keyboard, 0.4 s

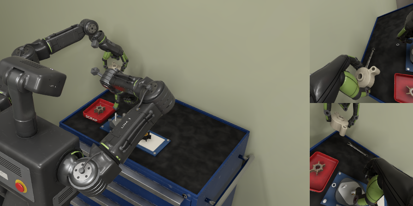R -70 1040 1389, -6 100 5, 63 0 78, 27, tips 16 17 108, 17 73 107, 6 44 74, -10 40 66, -21 39 59. L -122 986 1589, 1 100 -1, -98 1 -18, 54, tips 16 -13 124, 24 -82 125, 7 -82 125, -10 -43 56, -22 -42 51. Base. Camera 2111, 3 59 81, 100 -6 0

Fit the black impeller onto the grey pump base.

R> d50 f4 s46 k1 e26 l1 x11 thumb 1 9 -4 index 1 -9 -3 middle 0 0 -3 ring 0 0 -2 L> x15
